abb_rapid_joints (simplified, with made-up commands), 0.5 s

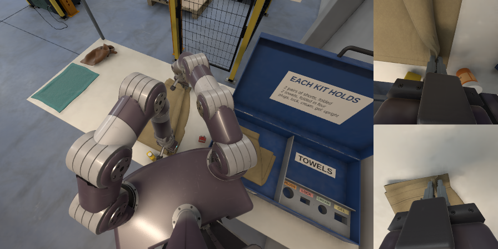R joints 0 71 8 58 -23 33 66, 626 -239 834, 19 -22 -96, -74 -68 1, 12. L joints -47 38 33 112 0 -4 -1, 252 -15 828, 0 0 -100, -74 -67 0, 7. Torso joints 757. Base. Head -20 64. Camera 1 -22 1612, 41 -15 -90, -34 -94 0
T_ROB_R: MoveAbsJ [0.1,71.4,8.3,57.8,-23.2,33.4,65.8], v10, fine, tool0;
T_ROB_R: g_MoveTo 12.0;
T_ROB_L: MoveAbsJ [-46.9,38.1,33.0,112.5,0.2,-4.0,-1.3], v10, fine, tool0;
T_ROB_L: g_MoveTo 6.7;
Set_torso [757.2];
Set_base [0.0,0.0,0.0];
Set_head [-20.0,63.9];

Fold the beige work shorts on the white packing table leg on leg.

T_ROB_R: MoveAbsJ [0.8,70.1,9.5,59.5,-24.4,31.5,66.5], v20, fine, tool0;
T_ROB_R: g_MoveTo 31.0;
T_ROB_L: MoveAbsJ [-48.9,38.1,33.3,112.6,0.3,-4.3,0.5], v30, fine, tool0;
T_ROB_L: g_MoveTo 29.8;
Set_base [-0.1,-0.1,0.0];
Set_head [-19.8,63.9];
